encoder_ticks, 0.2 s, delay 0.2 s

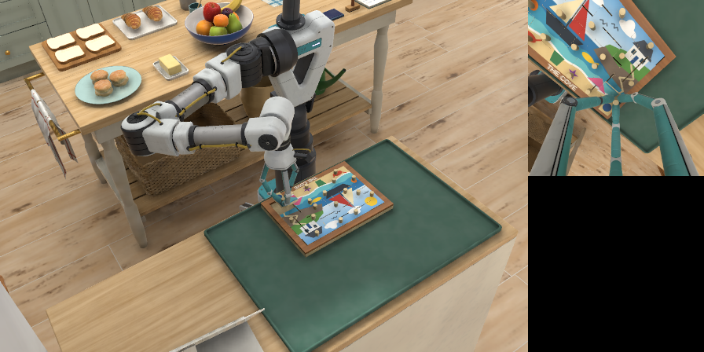R joints 94 78 -75 122 -85 99 -59, 401 -306 76, 1 0 -100, 24 -97 0, 7, tips 0 -10 199, 8 5 199, -8 5 198. Torso joints 249. Base. Camera 1322 -860 1193, -64 35 -69, 53 84 -7
3116,2934,1192,3440,1076,3179,1373,7,0,-10,199,8,5,199,-8,5,198,249,0,0,2048

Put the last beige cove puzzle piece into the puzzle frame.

3086,2954,1175,3459,1054,3147,1363,0,0,3,194,-8,-5,192,7,-5,191,249,0,0,2048
